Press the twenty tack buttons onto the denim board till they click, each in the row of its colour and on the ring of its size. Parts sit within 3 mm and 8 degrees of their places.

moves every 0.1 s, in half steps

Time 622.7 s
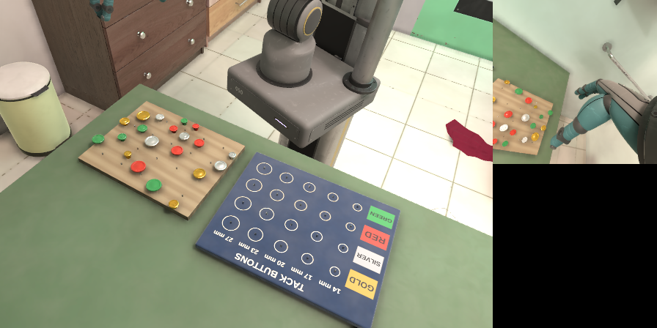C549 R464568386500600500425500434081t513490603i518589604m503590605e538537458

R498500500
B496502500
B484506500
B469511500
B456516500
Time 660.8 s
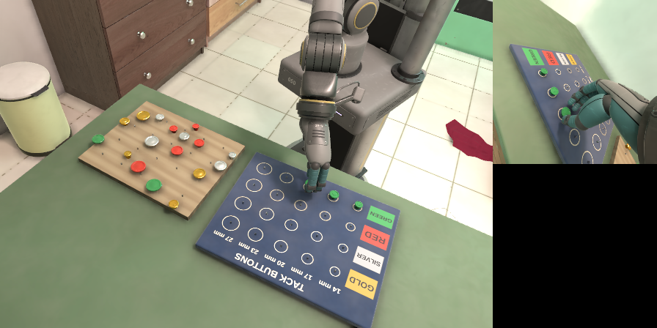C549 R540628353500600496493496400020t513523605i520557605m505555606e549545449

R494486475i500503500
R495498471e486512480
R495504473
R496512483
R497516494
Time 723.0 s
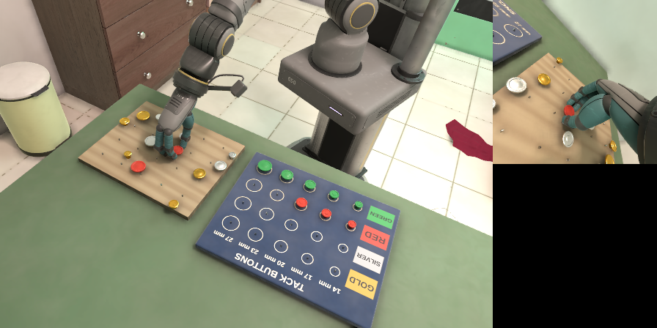C549 R478631371498600497436497423018t512523605i520554606m505553606e535552452

Rt501505498i499499499m500499498
hold
Rt500507499i499497500m500497500
hold
hold
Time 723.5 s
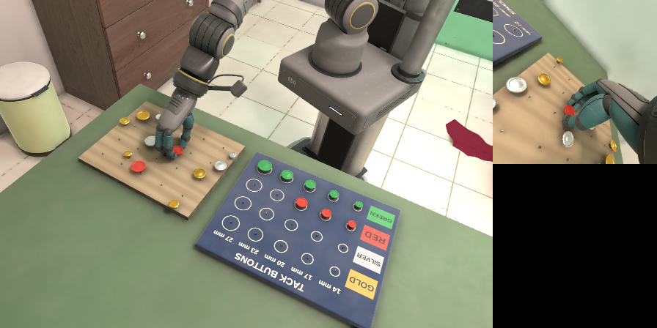C549 R478631371498600497436497423017t513524605i520554606m505553606e535552452

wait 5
R502500500
hold
hold
hold
R500494502
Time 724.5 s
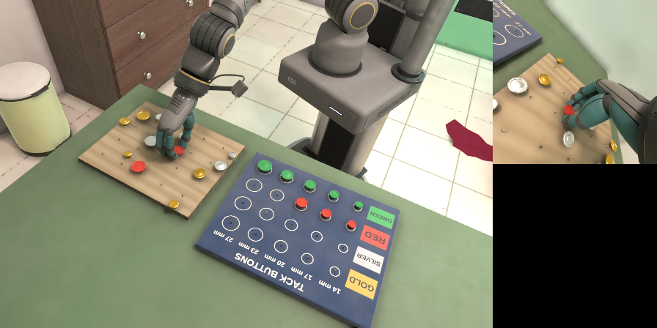C549 R478631371498600497436497423017t513524605i520554606m505553606e535552452

R500484500
R508466497500496500500
R519452490500492500500
R549450477500484500500
R578458462500478500500
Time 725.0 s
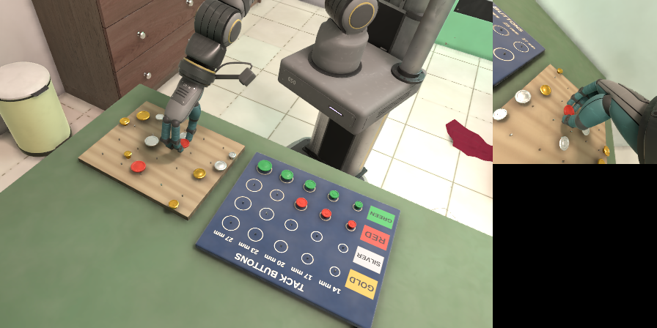C549 R483623369498600497441497420017t513524605i520554606m505553606e537550454

R604476448500476500500
R619488440500474500500
R625496436500474500500
R627500436500474500500
R618504442500474500500
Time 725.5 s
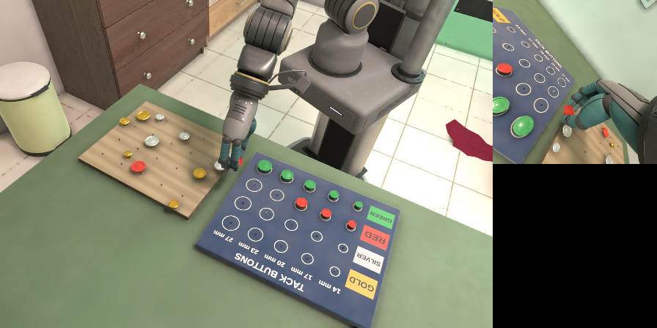C549 R508621356498600497457496410017t513524605i520554606m505553606e545547451

R608510447500474498500
R587516456500476498500
R566524466500480498500
R540528480498486500500
R519526490498490500500
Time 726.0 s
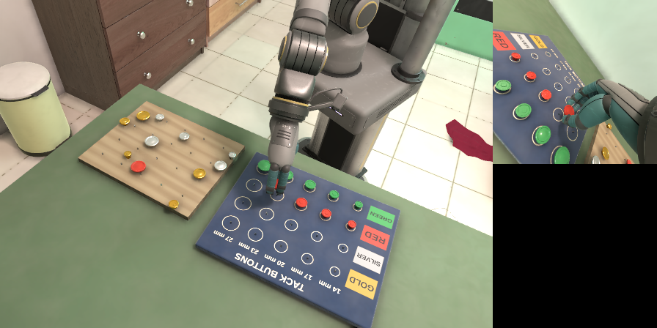C549 R524626348499600497471497404017t513524605i520554606m505553606e546548445

R506516499
hold
hold
R498500500
R498500500
hold
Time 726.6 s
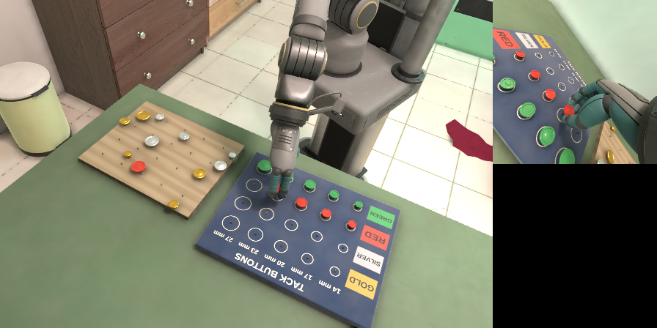C549 R525627348499600496473496404017t513524605i520554606m505553606e546548445

R498504502
R498510502
R498514502t501505499m500496498
R498514500
R500510500
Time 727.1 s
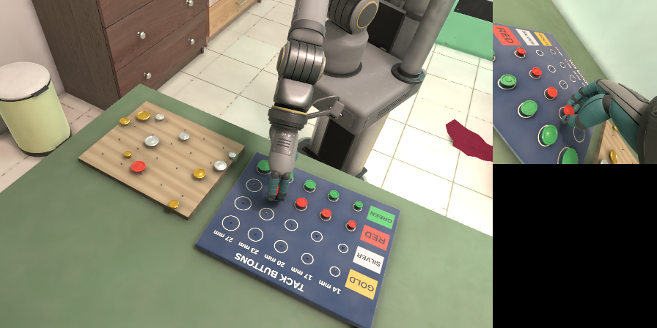C549 R525630348499600496473496404017t513523605i520554606m505552606e545549444

R500508500
hold
hold
hold
Rt500503499i500499499m500499499
R498498500t500499500i500499500m500499500
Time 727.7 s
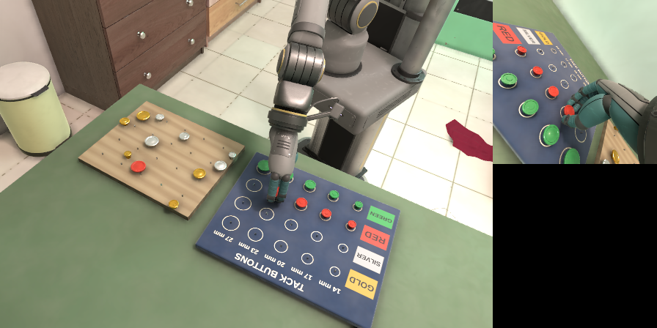C549 R525630348499600496473496404018t513523605i520554605m505553605e545549444

R498494500i500501500m500501500
R498488500t500499500i500502500m500502500
R498482500t500498500i500503500m500503500
R496480498t500497500i500503500m500503500
R493484489t500496500i500505500m500506500
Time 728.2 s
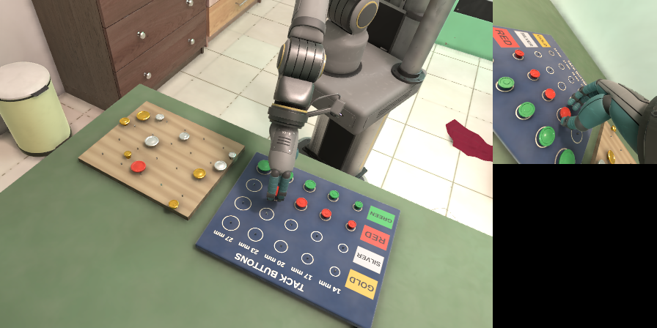C549 R524628347499600496473496404024t513520605i520557606m505556606e545549444

R490490479t500498500m500504500e485514490
R488496475i500502500
R488504477
R491510485
R497516492
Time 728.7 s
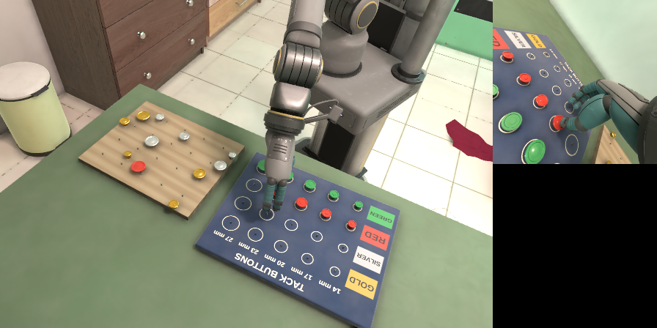C549 R523628343499600496473496404029t513518605i520560606m505559606e543552442

R498520500t500501500
R498526502
R498532502t500501500
R498536502t500501500
hold
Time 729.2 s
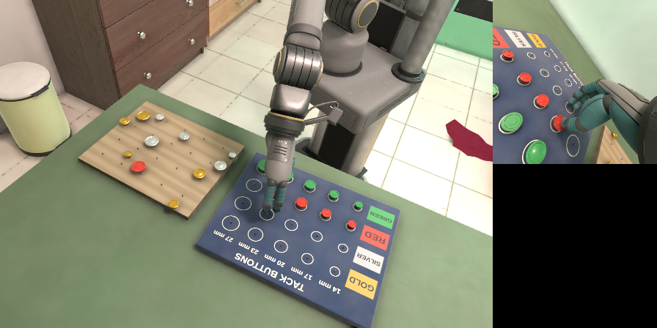C549 R523628343499600496473496404028t512519604i520560606m505559606e542552441

R498536502t501501500
hold
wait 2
R498512500t501500501
R496490500t501497501i500503500m500503500
R494476499t501495502
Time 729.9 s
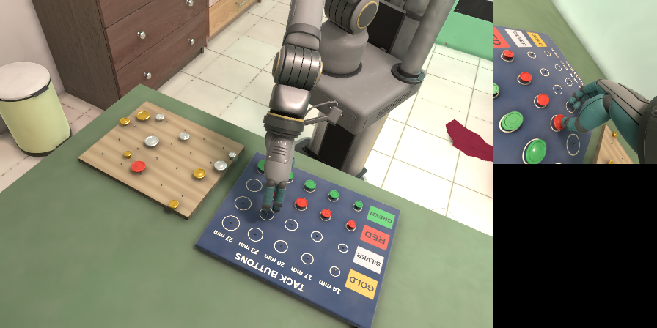C549 R523628343500600498473498404030t513519604i520561606m505561606e542553441

R490466503t501495501
R471462509498504502500t500498500
R448468515500508500500
R417478522500514500500
R398486530500520500500
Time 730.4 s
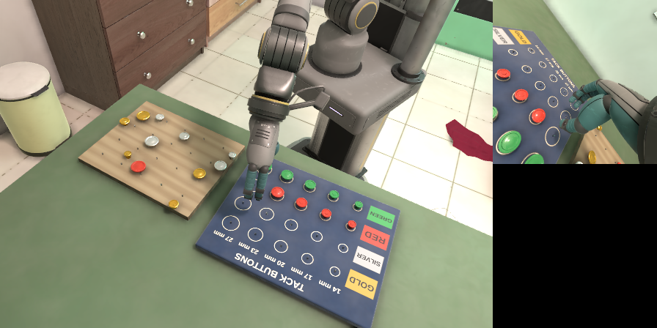C549 R513622345499600497468497405034t513515605i520563606m505562606e541552444

R384494535500524500500t500501500
R380496536500524500500
R378500536500524500500
R378500536500524500500
R378500536500526500500
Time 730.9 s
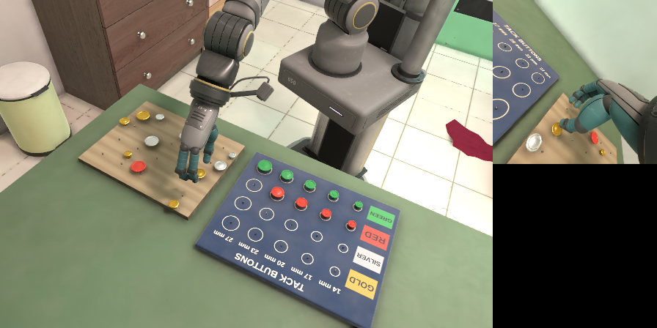C549 R487621353499600497451497413034t513516605i520563606m505562606e535555445

R380500534500526502500
R388504533500526502500
R398508530500524502500
R417512526500522500500
R434518519500518500500
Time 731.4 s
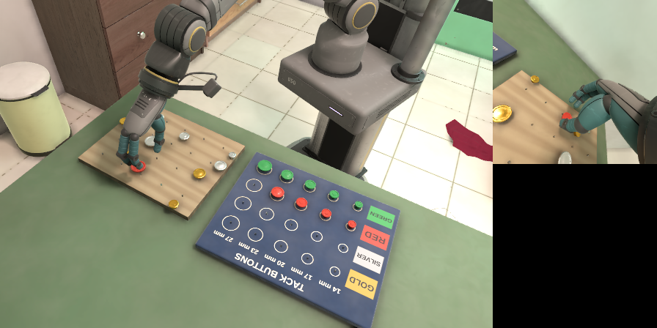C549 R465623359498600498436497423034t513516605i520563606m505562606e528563444

R459520512500514500500
R477520506500510502500
R492512503
R498508502
hold
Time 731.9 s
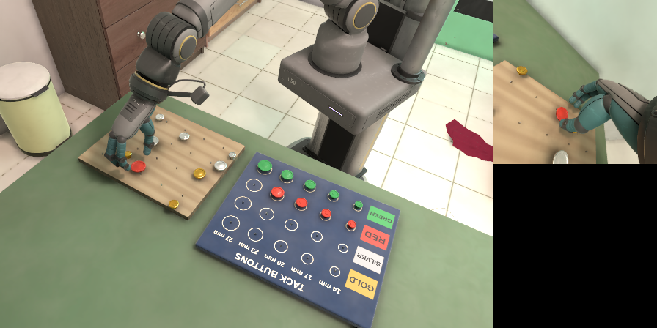C549 R461626360497600498432497427034t513516605i520563606m505562606e527566442

hold
R500508500
R500518500
R500524500
R500524500
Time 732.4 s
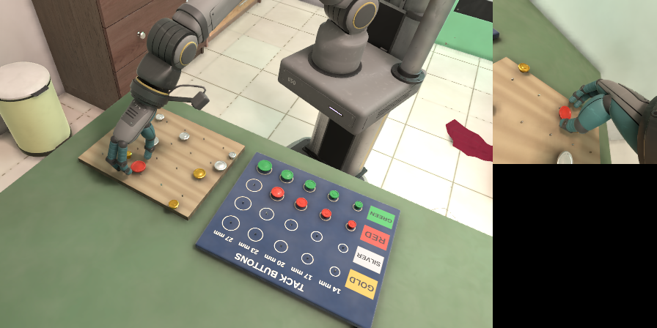C549 R461629360497600498432497427034t513516605i520563606m505562606e527566442

R500518502
R500514502
hold
hold
R500500500
Rt499503500i500496500m500496500
